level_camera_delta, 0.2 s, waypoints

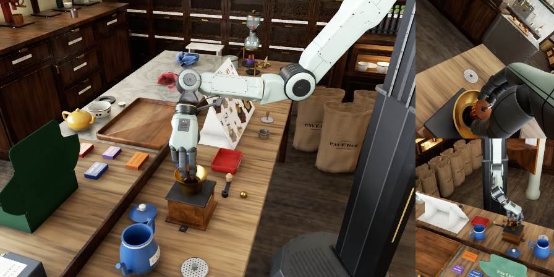R -55 632 872, 0 100 0, -12 0 -99, 38, tips 21 26 149, 32 83 150, 8 83 150, -14 52 68. Base. Camera 817, 0 52 86, 100 0 0

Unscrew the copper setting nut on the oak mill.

R500500500500539500509t499496500i499506500m500504500r500499506 B500500500
